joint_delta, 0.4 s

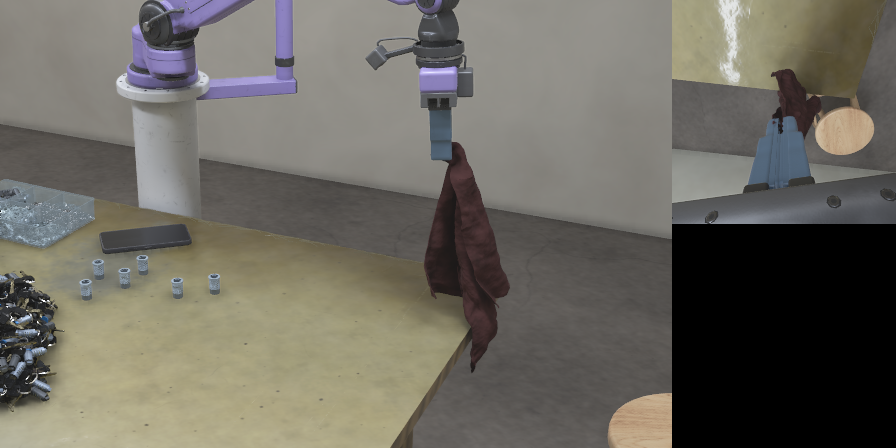R joints -1 -36 55 47 -1 73 -31, 570 326 1024, 9 5 -100, -93 37 -6, 2. Camera 1960 -192 1568, -88 23 -41, 25 97 1

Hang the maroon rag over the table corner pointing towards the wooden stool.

R629358431730509394558498
